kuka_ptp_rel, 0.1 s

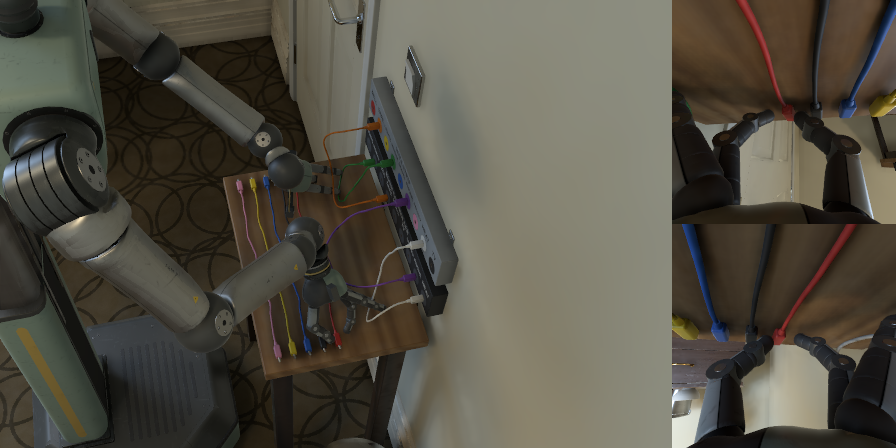R joints 25 18 -60 70 -19 -87 50, 498 -208 21, 19 -53 -82, 94 34 0, 23, tips 0 -21 145, 23 102 130, 0 19 146, -23 102 129. L joints 25 18 -61 70 -17 -87 49, 499 212 21, 20 54 -82, -94 35 0, 22, tips 0 21 145, 23 -103 129, 0 -19 146, -23 -102 129. Torso joints 914. Base. Camera 241 -971 1551, 17 55 -82, 97 -24 4

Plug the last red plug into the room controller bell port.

R: PTP_REL {A1 0.16, A2 -0.15, A3 -0.12, A4 -0.45, A5 0.08, A6 0.26, A7 -0.03}
R: GRIP(22.7)
L: PTP_REL {A1 0.16, A2 -0.15, A3 -0.12, A4 -0.49, A5 0.07, A6 0.30, A7 -0.03}
L: GRIP(22.2)
